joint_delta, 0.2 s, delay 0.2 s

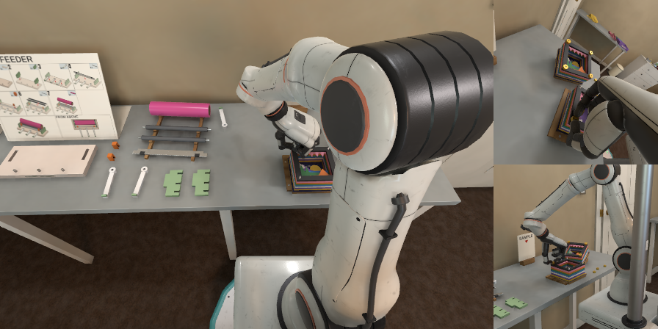R joints -16 12 116 -61 84 107, 514 -5 859, 2 0 -100, -10 -99 0, 1, tips 24 51 154, 26 82 156, 9 64 89, -15 61 79, -31 60 72. Torso joints 417. Base. Head 0 54. Camera 14 157 1473, 58 0 -81, 0 -100 0

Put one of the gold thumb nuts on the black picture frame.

R582649286607790679499t502510496i502489494m500500500r500501500l501500500 B500500500
